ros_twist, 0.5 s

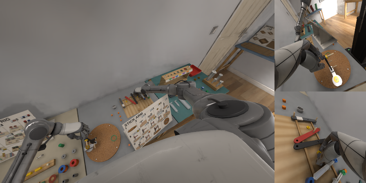R 649 -271 14, 0 0 -100, 71 70 0, 1, tips 18 39 122, 19 64 123, 7 48 70, -11 45 62. L 381 228 215, -21 -1 -98, -8 100 0, 11, tips 16 -37 134, 24 -64 135, 7 -64 135, -11 -65 131. Base. Head -24 52. Camera 124 -31 851, 56 -25 -79, -41 -91 0

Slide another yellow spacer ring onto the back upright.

right_twist: {linear: {x: -0.001, y: -0.001, z: 0.020}, angular: {x: 0.00, y: 0.00, z: 0.00}}
right_gripper: {position: 0.000}
right_thumb: {thumb_x: 0.000, thumb_y: -0.002, thumb_z: 0.001}
right_index: {index_x: 0.000, index_y: 0.002, index_z: 0.002}
right_middle: {middle_x: 0.000, middle_y: 0.000, middle_z: 0.000}
right_ring: {ring_x: 0.000, ring_y: 0.000, ring_z: 0.002}
left_twist: {linear: {x: 0.000, y: 0.000, z: 0.000}, angular: {x: 0.00, y: 0.00, z: 0.00}}
left_gripper: {position: 0.011}
left_thumb: {thumb_x: 0.000, thumb_y: 0.000, thumb_z: 0.000}
left_index: {index_x: 0.000, index_y: 0.000, index_z: 0.000}
left_middle: {middle_x: 0.000, middle_y: 0.000, middle_z: 0.000}
left_ring: {ring_x: 0.000, ring_y: 0.000, ring_z: 0.000}
cmd_vel: {linear: {x: 0.000, y: 0.000}, angular: {z: 0.000}}
head: {pan: 0.00, tilt: 0.00}
